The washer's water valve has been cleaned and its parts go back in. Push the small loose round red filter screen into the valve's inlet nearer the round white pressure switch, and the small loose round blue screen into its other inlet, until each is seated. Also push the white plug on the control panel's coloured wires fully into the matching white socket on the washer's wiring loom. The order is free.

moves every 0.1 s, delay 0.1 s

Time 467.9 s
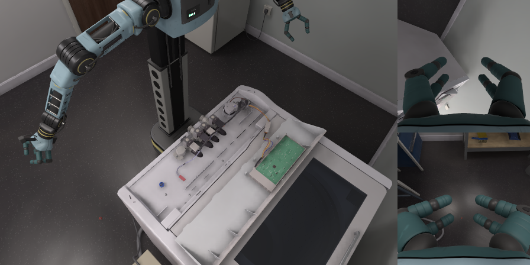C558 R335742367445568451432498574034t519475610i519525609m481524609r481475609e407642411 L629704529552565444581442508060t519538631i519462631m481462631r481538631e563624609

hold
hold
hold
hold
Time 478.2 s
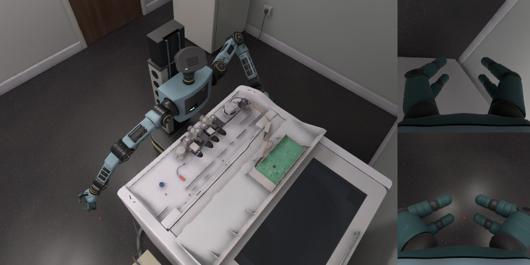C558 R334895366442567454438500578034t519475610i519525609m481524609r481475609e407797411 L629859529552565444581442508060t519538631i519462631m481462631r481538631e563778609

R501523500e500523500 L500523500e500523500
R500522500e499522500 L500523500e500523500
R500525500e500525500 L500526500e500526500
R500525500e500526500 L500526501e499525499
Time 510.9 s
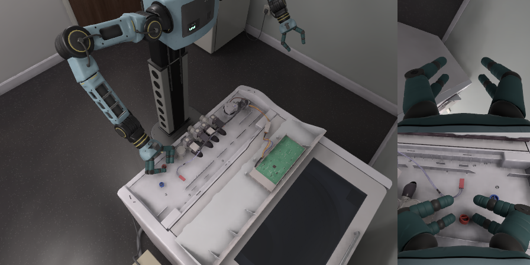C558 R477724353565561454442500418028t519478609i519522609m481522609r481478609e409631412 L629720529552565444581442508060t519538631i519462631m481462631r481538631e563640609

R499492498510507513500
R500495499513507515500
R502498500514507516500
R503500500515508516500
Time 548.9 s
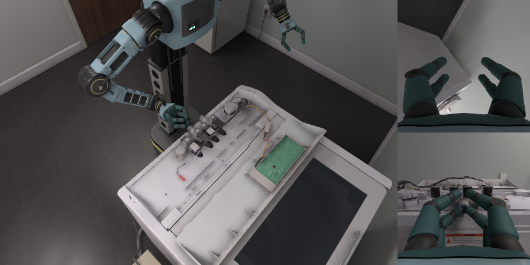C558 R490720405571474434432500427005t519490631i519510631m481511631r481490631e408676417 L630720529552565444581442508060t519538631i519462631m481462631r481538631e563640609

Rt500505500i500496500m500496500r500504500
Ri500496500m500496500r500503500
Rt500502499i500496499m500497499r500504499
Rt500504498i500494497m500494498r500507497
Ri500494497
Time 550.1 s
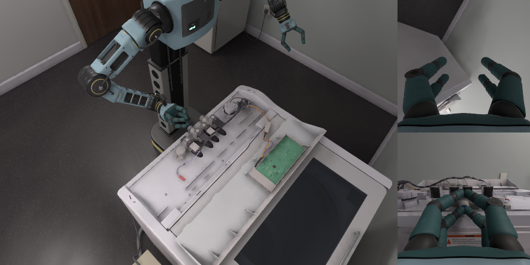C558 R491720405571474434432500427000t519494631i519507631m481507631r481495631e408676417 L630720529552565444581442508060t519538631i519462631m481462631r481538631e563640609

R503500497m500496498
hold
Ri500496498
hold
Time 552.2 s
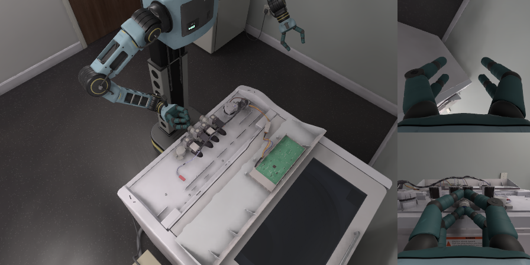C558 R492720404571474434432500427000t519494631i519507631m481507630r481495630e409677417 L629720529552564444581442508060t519538631i519462631m481462631r481538631e563640609

R506500494i500497498
hold
R506500493
hold
Rt500501499
hold
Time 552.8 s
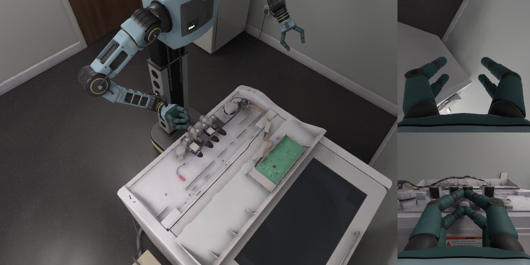C558 R492720404571475434432500427000t519494631i519507630m481507630r481494629e409677417 L629720529552564444581442508060t519538631i519462631m481462631r481538631e563640609

hold
R507500493
R508500492t500502499
Ri500496499
hold
R508500492
R508500492500500499500
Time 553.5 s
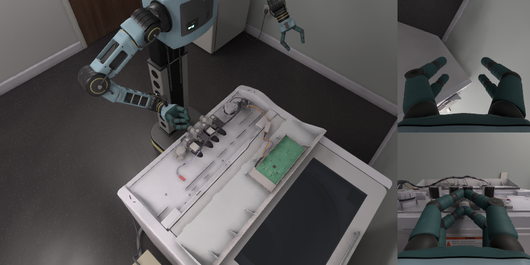C558 R492720404571475434432500427000t519494630i519507630m481507629r481494629e409677417 L629720530552564444581442508060t519538631i519462631m481462631r481538631e563640609

hold
hold
R509500491
hold
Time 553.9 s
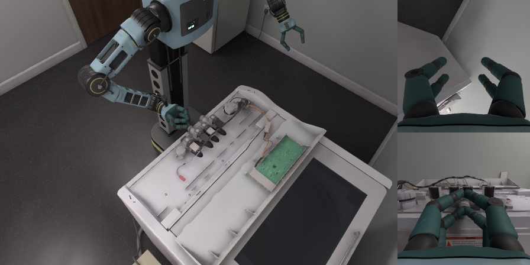C558 R492720404571475434432500427000t519494630i519507630m481508629r481495629e409677417 L629720530552564444581442508060t519538631i519462631m481462631r481538631e564640609

Rr500503500
R509500491
hold
hold
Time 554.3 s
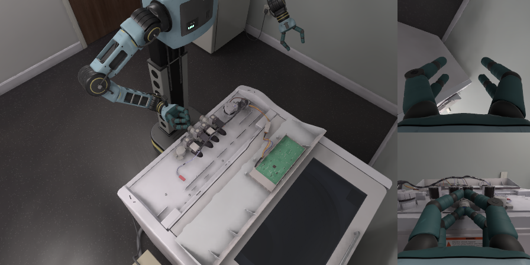C558 R492720404571475434432500427000t519494630i519507630m481508629r481495629e409677417 L629720530552564444581442508060t519538631i519462631m481462631r481538631e564640609

R499501500m500497500
R493501509
R500501522
R510500535m500497499
R520499542
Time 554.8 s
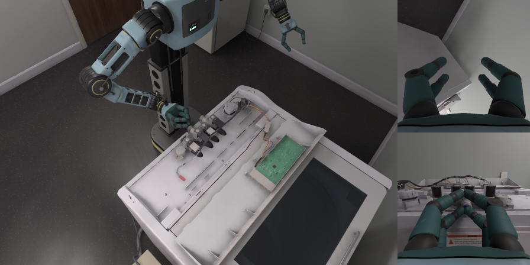C558 R493721407571475434432500427000t519494630i519507630m481508630r481494630e409677418 L630720528551565444581442508060t519538631i519462631m481462631r481538631e563640609

R524499540
R524499527
R522499513
R517500502
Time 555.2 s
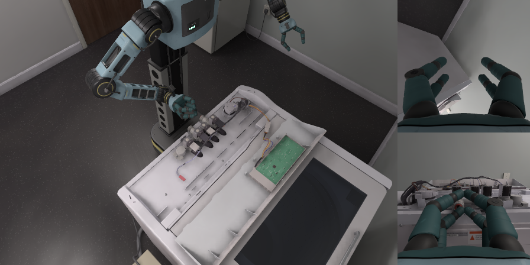C558 R500720418570474434432500427000t519494630i519507630m481508630r481494630e410686424 L629720529552565444581442508060t519538631i519462631m481462631r481538631e563640609

R510500498
R505500497
R503500497
R502500497
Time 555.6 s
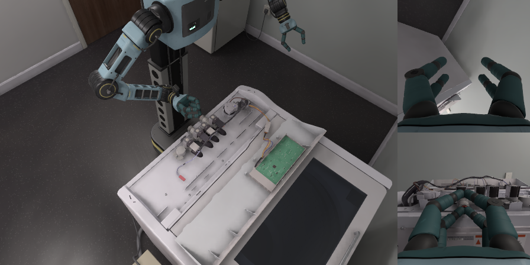C558 R504720418571474434432500427000t519494630i519507630m481508630r481494630e411689425 L630720529551565444581442508060t519538631i519462631m481462631r481538631e563640609

R502500497
hold
R501500498
Ri500497498
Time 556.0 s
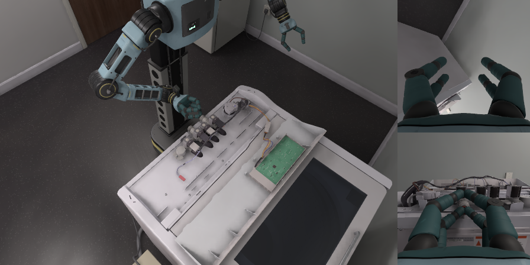C558 R504720418571474434432500427000t519494630i519507630m481508630r481494630e411689424 L629720529552565444581442508060t519538631i519462631m481462631r481538631e563640609

hold
hold
R502500497i500497499
R503500497
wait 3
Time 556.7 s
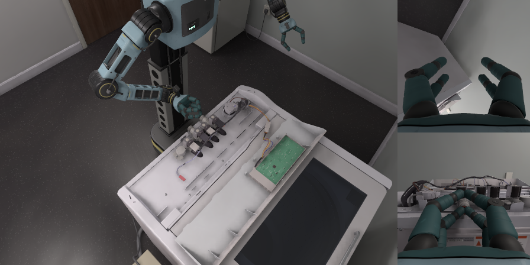C558 R504720418571474434432500427000t519494630i519507630m481508630r481495630e411689424 L629720529552565444581442508060t519538631i519462631m481462631r481538631e563640609

R504500495
hold
Rr500503499
R505500495
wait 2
R505500494m500496499
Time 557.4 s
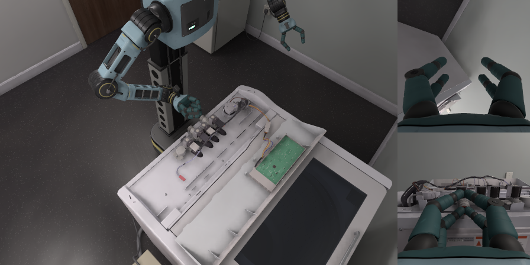C558 R504720417571475434432500427000t519494630i519507630m481508630r481495630e412689424 L629720529552564444581442508060t519538631i519462631m481462631r481538631e563640609

R506500493
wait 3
R507500492
R508500492
hold
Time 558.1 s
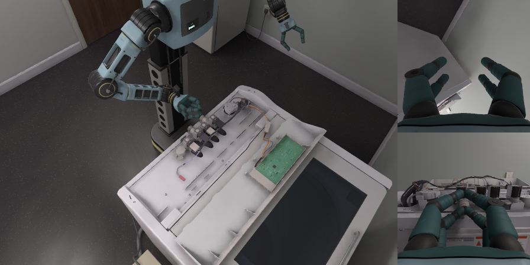C558 R504720417571475434432500427000t519494630i519507630m481508630r481495630e412689424 L629720529552564444581442508060t519538631i519462631m481462631r481538631e563640609

hold
hold
R508500491i500496498
R509500490
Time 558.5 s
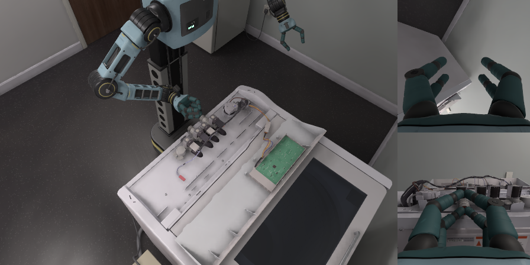C558 R504720417571475434432500427000t519494630i519507630m481508630r481495630e412689424 L629720530552564444581442508060t519538631i519462631m481462631r481538631e563640609

hold
Ri500496499
hold
hold
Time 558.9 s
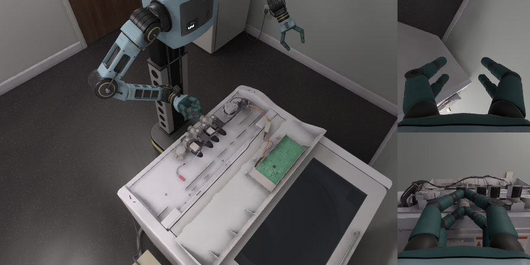C558 R505720417571475434432500427000t519494630i519507630m481508629r481495629e412689424 L629720530552564443581442508060t519538631i519462631m481462631r481538631e564640609

R503500496
R498500500i500497499m500497500
R490501506t500492502i500506501m500506502r500493502e498496499
R482502510t500476502i500523502m500523503r500475503
R473504510t500467501i500534501m500533501r500464501
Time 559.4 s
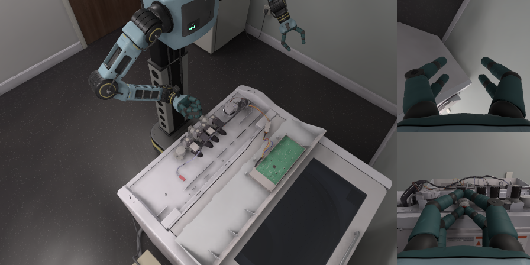C558 R504720418571475434432500427004t519490631i519509631m481510631r481492631e411688424 L630720529552565444581442508060t519538631i519462631m481462631r481538631e563640609

R468505506t500472499i500530500m500529500r500469500
R470506501i500518498r500482498 L498499501
R475506499t500494499m500508499
R482505497m500503499
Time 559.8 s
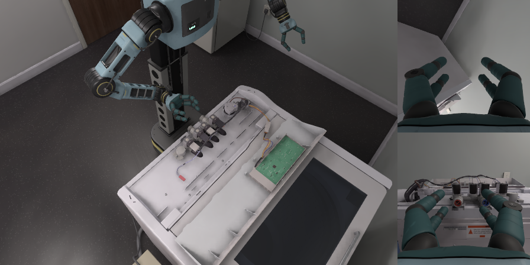C558 R493722420571474435432500426067t519458631i519541631m481541632r481459631e409684423 L629720529552565444581442508060t519538631i519462631m481462631r481538631e563640609

R487504497t500501500
R490503498t500501500m500499500
R492502499i500499500r500501500
R494502500
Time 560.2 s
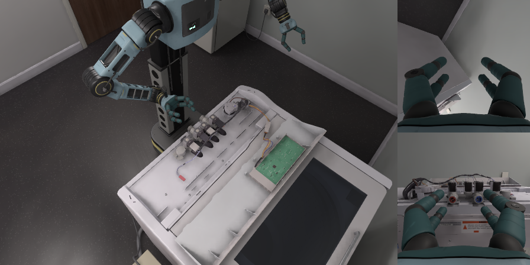C558 R490723419571474434432500427068t519458631i519542631m481542631r481458631e408683423 L630720529551565444581442508060t519538631i519462631m481462631r481538631e563640609

R495501499
L499500500
R497500499
R498500500
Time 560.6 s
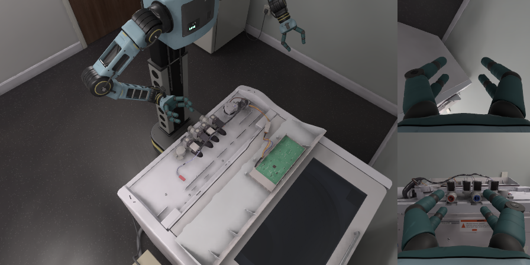C558 R489724419571474434432500427067t519458631i519541631m481541631r481459631e408683423 L630720529551565444581442508060t519538631i519462631m481462631r481538631e563640609

hold
hold
R499500500
hold
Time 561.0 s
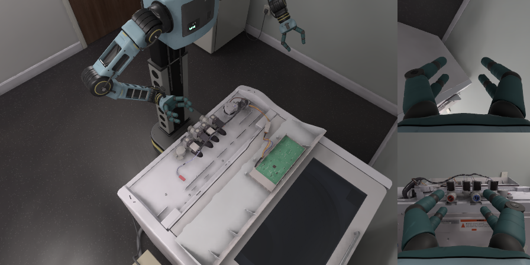C558 R488724419571474434432500427067t519458631i519541631m481541631r481459631e408683423 L630720529552565444581442508060t519538631i519462631m481462631r481538631e563640609

hold
hold
hold
hold
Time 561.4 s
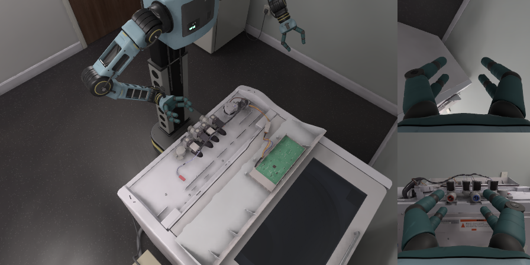C558 R488724419571474434432500427067t519458631i519541631m481541631r481459631e408683423 L630720529552565444581442508060t519538631i519462631m481462631r481538631e563640609

done
